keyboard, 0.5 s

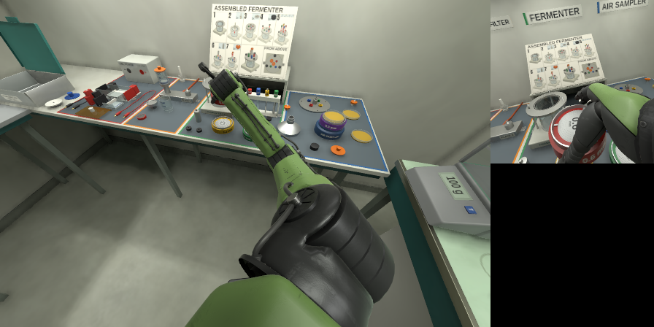R -93 327 673, -48 69 54, 64 -15 75, 96, tips 7 -14 121, 21 116 118, 3 106 123, -14 103 120. Base. Camera 517, 0 75 66, 100 0 0

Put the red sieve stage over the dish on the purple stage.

> x1 B -2 0 -4.7
